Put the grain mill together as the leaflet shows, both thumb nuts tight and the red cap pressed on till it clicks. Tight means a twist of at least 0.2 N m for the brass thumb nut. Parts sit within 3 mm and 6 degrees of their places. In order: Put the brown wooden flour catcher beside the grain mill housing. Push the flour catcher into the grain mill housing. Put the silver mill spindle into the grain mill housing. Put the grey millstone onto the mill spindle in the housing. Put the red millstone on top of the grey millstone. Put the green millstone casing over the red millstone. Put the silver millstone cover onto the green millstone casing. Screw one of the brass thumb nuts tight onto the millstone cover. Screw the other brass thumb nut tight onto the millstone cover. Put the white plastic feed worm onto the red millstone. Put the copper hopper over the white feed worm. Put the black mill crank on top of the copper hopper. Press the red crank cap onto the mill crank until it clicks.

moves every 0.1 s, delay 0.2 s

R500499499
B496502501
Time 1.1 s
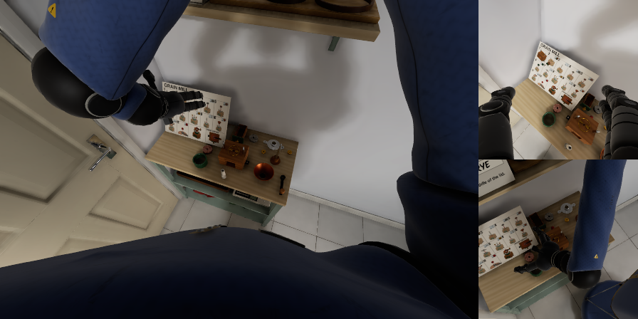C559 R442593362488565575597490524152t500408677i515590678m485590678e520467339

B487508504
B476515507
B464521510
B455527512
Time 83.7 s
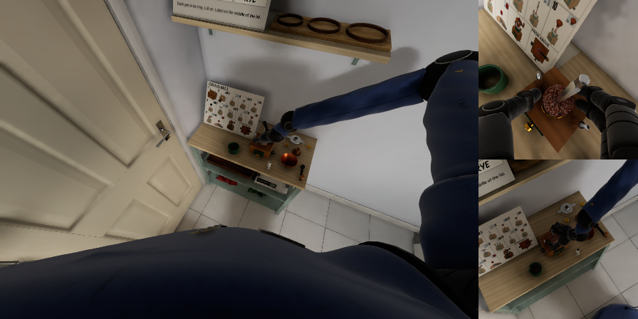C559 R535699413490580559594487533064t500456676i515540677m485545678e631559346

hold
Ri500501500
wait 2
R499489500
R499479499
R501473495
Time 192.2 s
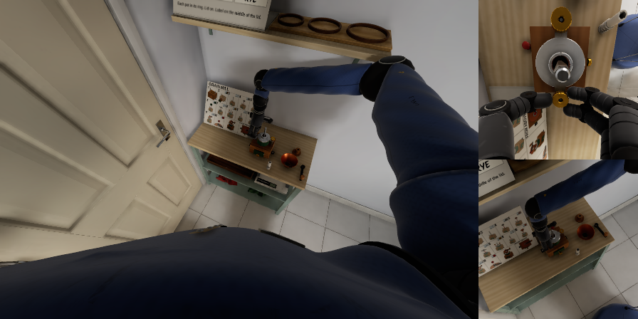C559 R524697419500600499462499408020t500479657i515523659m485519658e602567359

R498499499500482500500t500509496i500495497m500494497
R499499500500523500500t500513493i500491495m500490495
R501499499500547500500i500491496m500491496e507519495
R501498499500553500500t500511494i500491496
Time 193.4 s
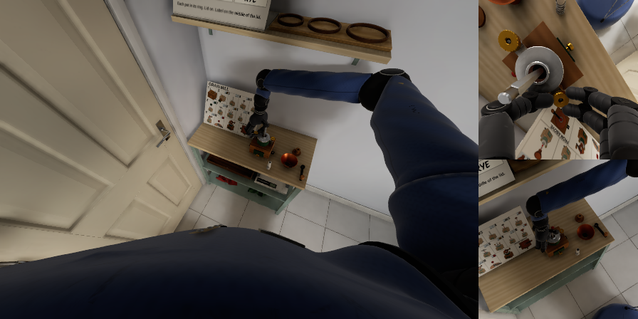C559 R524697419499600500405499470016t500481658i515521659m485517659e606577356

R497498500500450499500
R498499499500449500500t500501500
R498498499500449500500
R498498499500448500500e493480505
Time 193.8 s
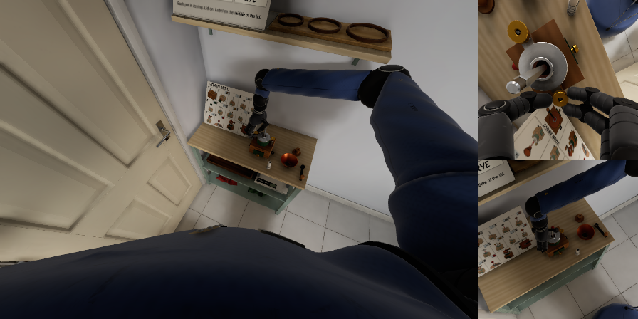C559 R524697419500600500420499440019t500479657i515523658m485519658e604573358

R498498499500447500500t500499502i500501502m500502502
R497498498500447500500t500501500i500500501m500500501
R498499498500454500500t500505498i500497499m500497499
R499499499500490500500t500510495i500492497m500492497e497497501
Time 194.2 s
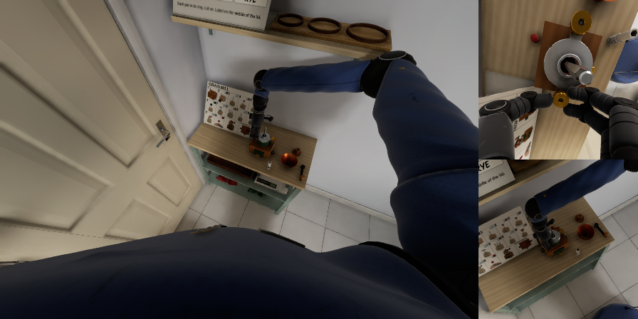C559 R523697419500600499484499401020t500479658i515523659m485520659e601565360

R500498499501530500500t500514493i500489496m500490495
R501498499501550500500t500512494i500492497
R501498499500553500500i500491497m500491496
R500498499500553500500i500492497m500492497e505521495
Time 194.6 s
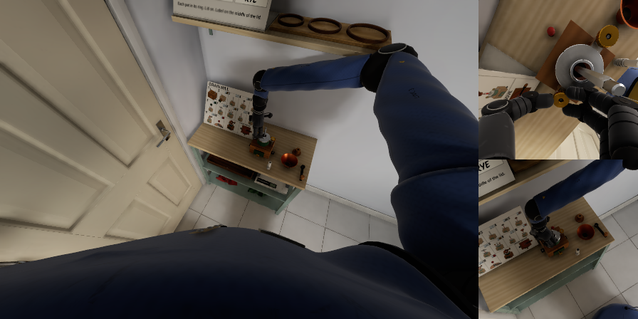C559 R524698419500600499501499400015t500482657i515521658m485517659e601563360

R500498498500553500500t500510495i500493497m500493497
R500498498500553500500t500508496i500494498m500494498
R500498498500552500500t500507496m500495498
R499498498500550500500i500495498e501517496
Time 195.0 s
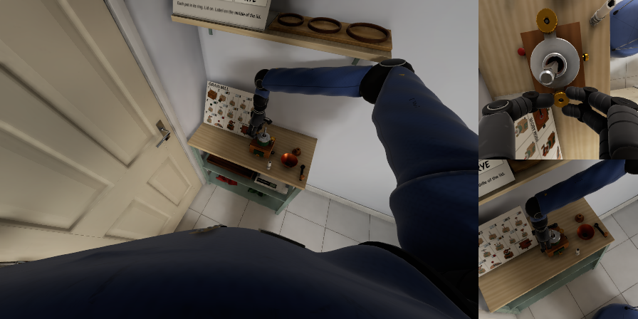C559 R524697419499600500431499427014t500482658i515521659m485517659e604571358

R499498499500533500500t500506497i500495498m500496498
Ri500496498
R498499500500502500500t500505497
hold
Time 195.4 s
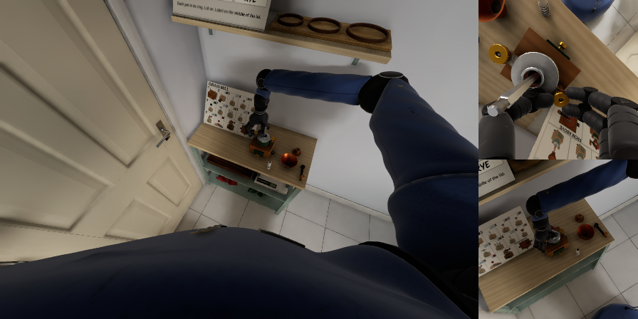C559 R525697419499600500401499484015t500482658i515521659m485517659e606578356

Rt500504498i500497499m500497499
R498498499t500502500i500499500m500499500e497497502
R498498499500497499500t500499500i500501500m500501500e495491504
R498499500500482499500t500498500i500502500m500502500e492482507
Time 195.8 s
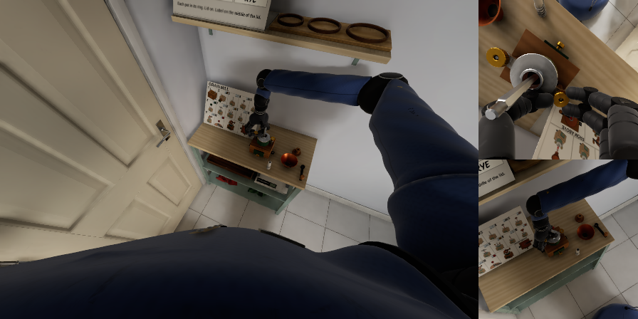C559 R525697419499600500401499487015t500482658i515521659m485517659e606578356

R497499500500466500500i500502500m500502500
R498498499500456500500m500502500e495480505
R499498499500451500500
R498498500501448500500i500498500
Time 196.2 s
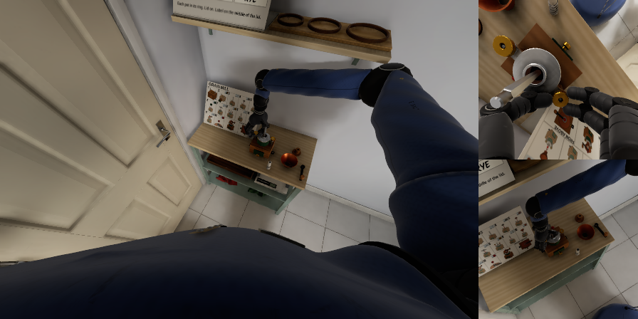C559 R524697419499600500407499463019t500479658i515523659m485519659e604572358

R497499499500448500500e491481505
R497499498500448500500t500499501i500499501m500500501
R497498499500447500500t500501500
R498498498500447500500t500503499i500499500m500498500e487479506
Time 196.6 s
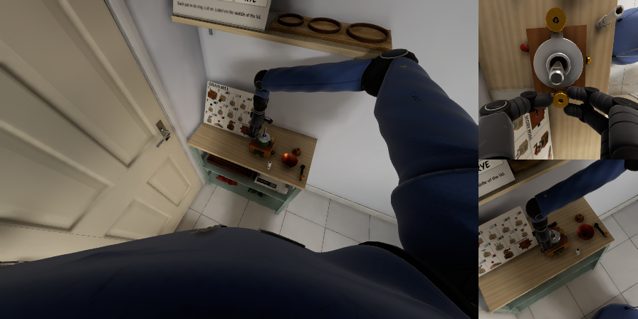C559 R524697419499600500456499410020t500479658i515522659m485520659e601563360

Rt500507497i500495498m500495498
R499498499500510500500t500510495i500492496m500492496
R501499499500542500500t500510495i500491496m500492496
R501499499500553500500
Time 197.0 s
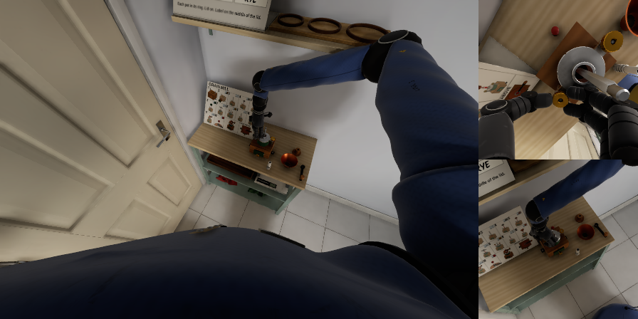C559 R523697419500600499520499402017t500481658i515522660m485519660e597555362

R501498499500554500500m500494498
R501498498500554500500i500493497m500495498e506522496
R500499498500554499500t500507496i500494497
R500498498500553499500t500503498i500497499m500498499
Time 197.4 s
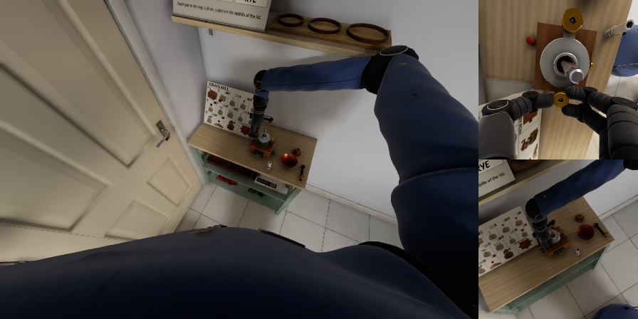C559 R524697419499600499456499410014t500482658i515521659m485517659e601564360

R500498498500552500500t500499500i500499500m500500499
R500498498501540500500t500499500i500502500m500502500
R499499499500502500500t500498500i500502500m500502500e499500500
R498499500500467500500e493487505
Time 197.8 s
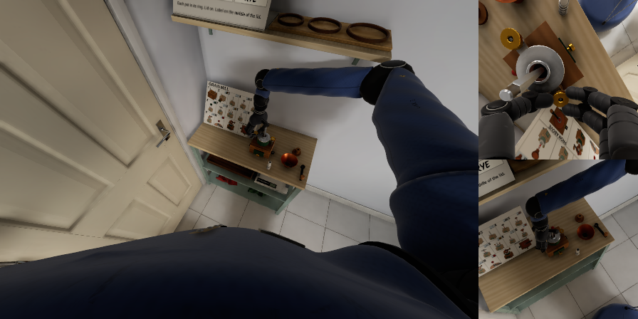C559 R524697419499600500406499467016t500481658i515521660m485517659e605572358

R497498500500450500500i500501500m500501500
R497499499501448500500
R498499499501447500500
R498498499500447500500i500498500e487479508
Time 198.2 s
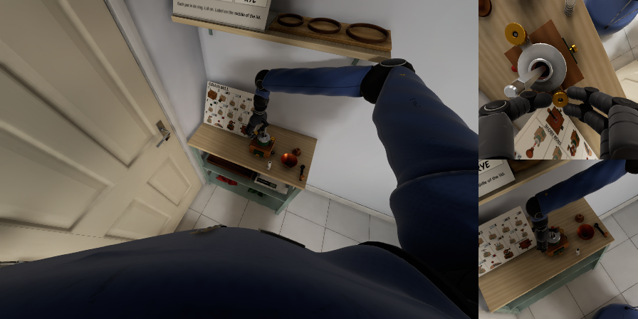C559 R524698419499600500418499442020t500479658i515523660m485519659e603569359

R497498499500447500500i500499500m500501501
R497498499501447500500t500502499m500499500
R498499498501451500500t500504499i500497499m500497500
R499498499500486500500t500508496i500494497m500494497
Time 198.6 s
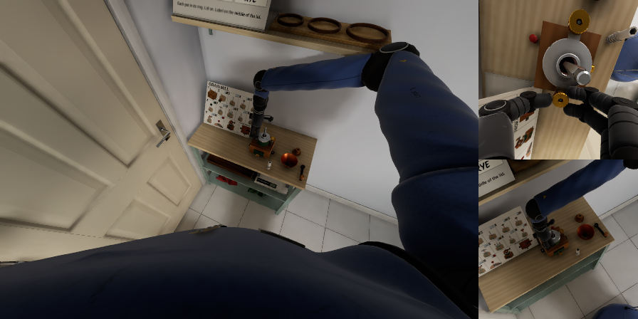C559 R523697419499600499482499402020t500478658i515522660m485520659e600560361

R500498499500526500500t500512494i500490495m500491495e502510499
R501499499500548500500t500509495i500492496m500493496
R501498499500553500500t500510496i500492497m500493498
R501498499500554500500
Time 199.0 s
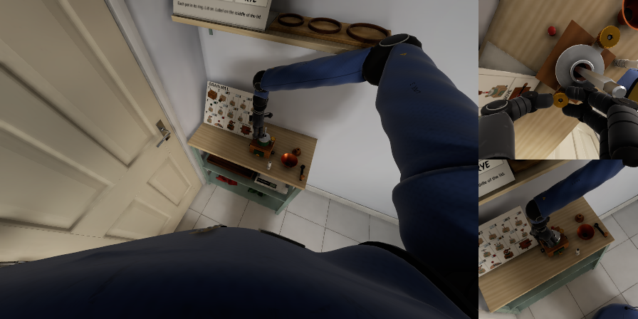C559 R524697419499600499503499400015t500481657i515520659m485517658e599558362

R501497499500554500500t500509496m500494498
R500498498500553500500t500506497i500494498m500495498e504520496
R500498498500552500500t500502499i500498499m500498499
R499498498500551500500t500499500i500501500m500501500
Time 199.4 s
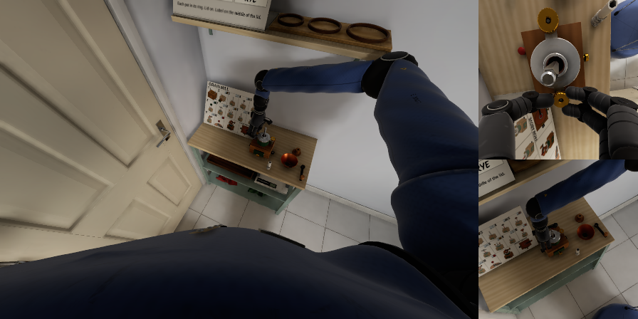C559 R524697419499600500433499426014t500482658i515521660m485517659e603567359

R499499498500525500500t500498499i500502499m500502499
R498499499500485499500t500498499m500502499
R497499500500458499500
R497498500500449500500m500501500e491481507
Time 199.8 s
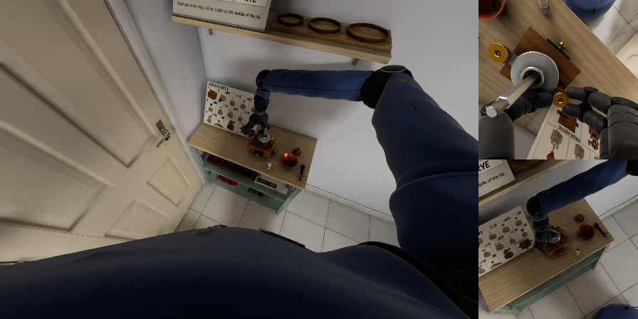C559 R524697419499600500402499479018t500480658i515522660m485518659e605574357

R498498500500447500500i500498500
R498498500500447500500
R498499499500447500500t500500501i500500501m500501501
R498498499500447500500t500501501m500500501e488478506
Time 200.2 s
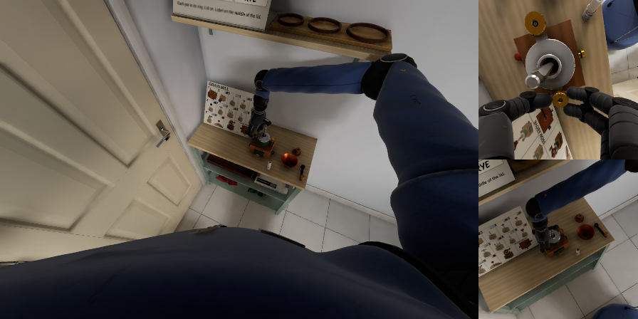C559 R524697419499600500437499423020t500479657i515523659m485520659e603566359

R498498498500447500500t500503499i500498499m500498500
R498498498501463500500t500507497i500495498m500495498
R499499498500502500500t500511495i500491496m500491496
R500498499500537500500t500512494i500490496m500491496
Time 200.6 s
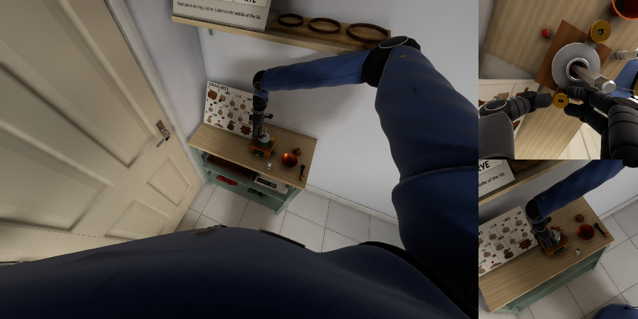C559 R523698419500600499509499400019t500479658i515522660m485520660e598557362

R501498499500552500500t500512494i500490496m500491496
R501498499500554500500t500511495i500491497m500492497e508522495
R500498499500554500500t500510496i500492497m500493498
R500498498500554500500t500508496i500493497m500494498
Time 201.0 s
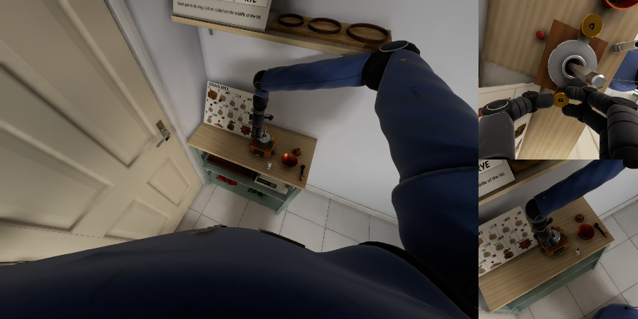C559 R524698419499600499477499403014t500482657i515520659m485517658e601562360

R500498498500553500500t500504497i500496498m500497498
R500499498500552500500t500501499i500499499m500499499e504521495
R499499498500544499500t500499500i500501500m500501500
R498499499500509499500t500498500i500502500m500502500
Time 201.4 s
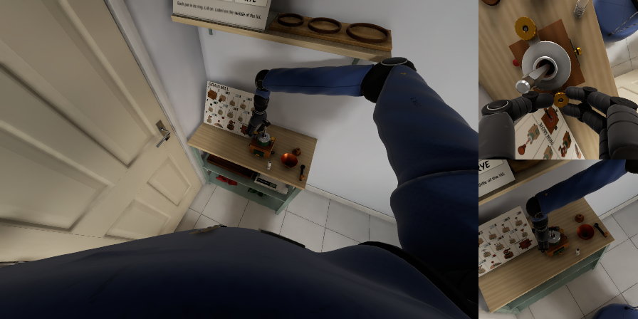C559 R524697419499600500415499447015t500481658i515520660m485517659e604570358

R498499500500472500500
R498499500500452500500e494483505
R498498500500448500500m500501499
R497498500501447500500t500500499
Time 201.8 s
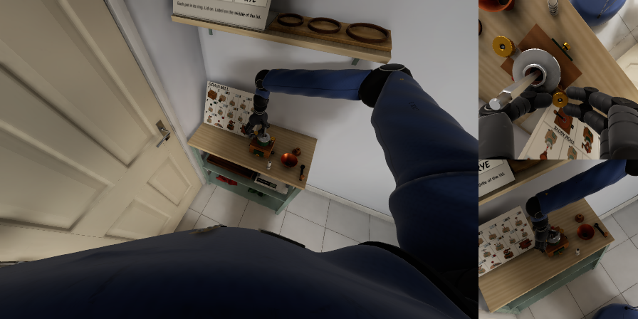C559 R524697419499600500408499462019t500479658i515522660m485519659e604572358

R497498499501447500500e491480506
R498499498500447500500t500500501i500497500m500500501
R498498499500447500500t500501501i500499500
R498499498500448500500t500504499i500497499m500498500
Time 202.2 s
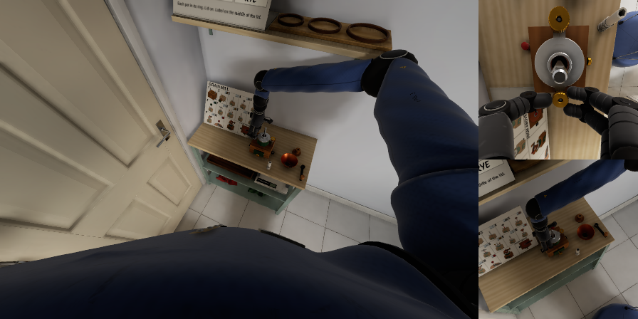C559 R524698419499600500460500408020t500479657i515523660m485520659e601564360

R498498499500478500500t500508496i500494497m500494497e494491502
R499498499500520500500t500513493i500490495m500490495
R500498499500546500500t500511494i500491496m500492496
R501498499500553500500t500511495m500492497
